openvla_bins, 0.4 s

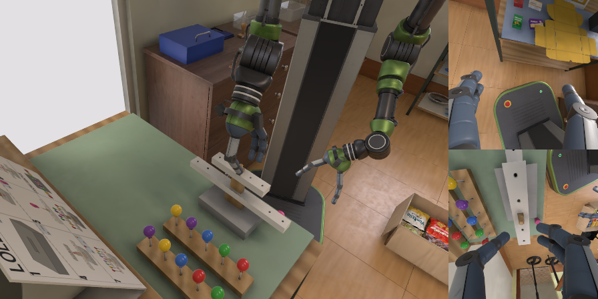R 54 29 702, 11 84 54, 66 -47 59, 44, tips 0 -31 145, 12 29 146, -12 30 146. L 324 127 1060, -53 81 27, -74 -59 32, 126, tips 0 75 145, 12 -74 147, -12 -74 147. Base. Camera 1455, 10 -75 -65

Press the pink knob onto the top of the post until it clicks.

160 124 154 136 154 162 70 128 132 128 128 125 128 128 124 128 128 128 128 128 128 128 255 128 128 128 128 128 128 128 128 128 128 128 128
